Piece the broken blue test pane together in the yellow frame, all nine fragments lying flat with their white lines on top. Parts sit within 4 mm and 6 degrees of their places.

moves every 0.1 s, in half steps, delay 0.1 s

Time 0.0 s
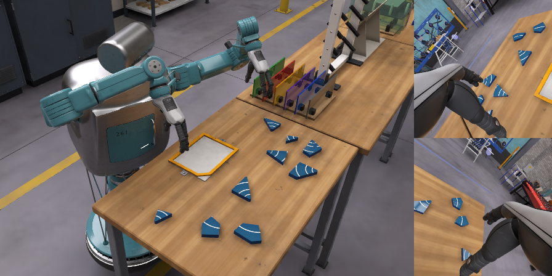C538 R481696493500600500554500416096t515488623i521606624m504606625e403663481 L553699578500600500446500584096t515512623i521394624m504394625e538703647

hold
Rm500498500
Ri498500500m500481499
Ri496500500m500456485
Ri495500500m501446462
Rm502461457
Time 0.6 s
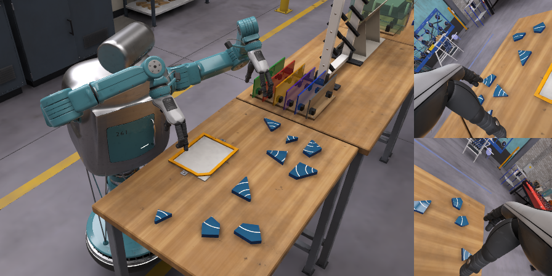C538 R481696493500600500554500416085t515488623i518605624m504571616e403663481 L553699578500600500446500584096t515512623i521394624m504394625e538703647

Ri498500500m502484470
Rm501496488
Rm500499494
Rm500500495
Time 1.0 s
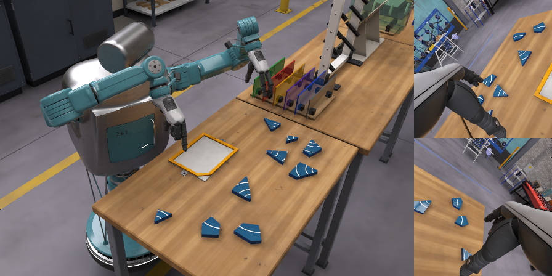C538 R481696493500600500554500416072t515488623i516605624m506544578e403663481 L553699578500600500446500584096t515512623i521394624m504394625e538703647

Rm500500497 Lm500502500
Li498500500m500519499
Li496500500m500544485
Li495500500m501554462
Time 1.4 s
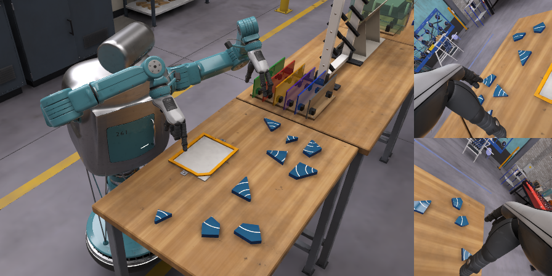C538 R481696493500600500554500416072t515488623i515606624m506544575e403663481 L553699578500600500446500584096t515512623i520394624m504407625e538703647

Lm502539457
Li498500500m502516470
Lm501504488
Lm500501494
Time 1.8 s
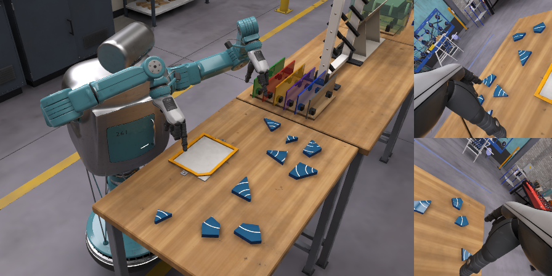C538 R481696493500600500554500416072t515488623i515606624m506544575e403663481 L553699578500600500446500584072t515512623i516395624m506456580e538703647

Li500501500m500500496
L506508500500502500500t500494501i500506501m500500497
L517522499500506500500t500489501i500511501
L530538497500510500500t500488501i500514501
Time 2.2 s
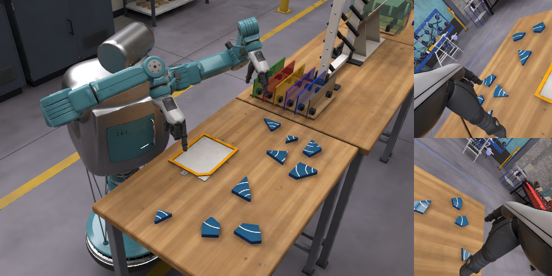C538 R481696493500600500554500416072t515488623i515606624m506544575e403663481 L554700578500600500446500584066t515508624i516399625m506456575e537703648

Re500500500 L541550496500514500500t500487500i500514500e489524515
L550562494500518500500t500488500i500513500e489528515
Re500500500 L559574493498520499500t500487500i500512500e490528514
L567586493500522500500t500489500i500505500e489522509
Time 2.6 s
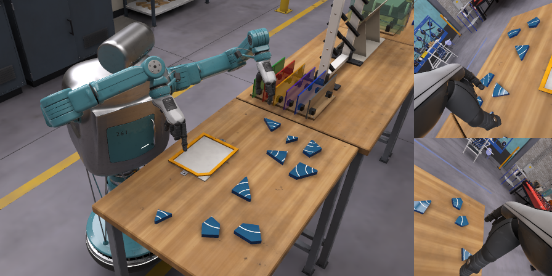C538 R481696493500600500554500416072t515488623i515606624m506544575e403663481 L563711577499600500456499590041t515492624i516417625m506456575e535707651

L573594493499526498500t500496500i500504500
L578600492501528498500t500498500
L578602490500526500500t500498500
L571606492498524499500t500497500i500504500m500500499
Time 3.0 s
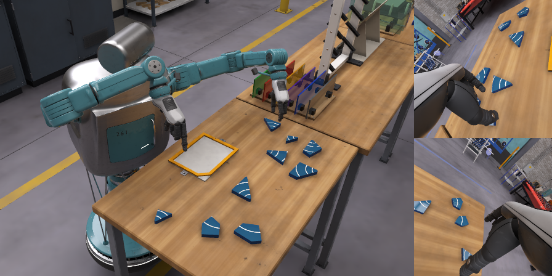C538 R481696493500600500554500416072t515488623i515606624m506544575e403663481 L578731576499600501474499596031t515485624i516423625m506456575e534711652

L561612493499520498500t501490499i501511499m500500497e513506479
L544612494499516498500t500498500i500502500m500500499e512508481
L529606494501510498500t499501500i499496500m500500501
L518594497501506498500t499504500
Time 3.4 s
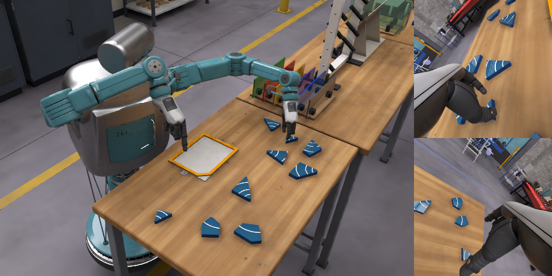C538 R481696493500600500554500416072t515488623i515606624m506544575e403663481 L589754575499600500487500599022t516480624i516428625m506456573e537711648

L511582499
L505584506502502501500
L505600510
L511510499499500502500i499493502
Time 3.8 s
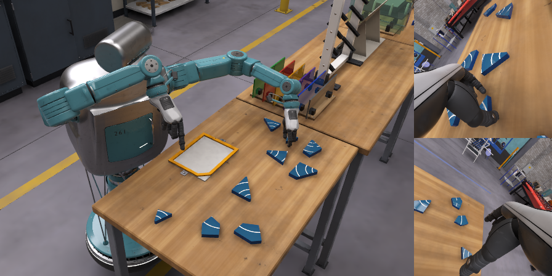C538 R479696493501600500554499416072t515488623i515606624m506544575e403663481 L591759573501600500489500599029t516487623i516428624m506456574e540710645

Lt497494501i499492502
L508510500498500499500i498490502
Lt496492501i498489502
L507512498i498489502
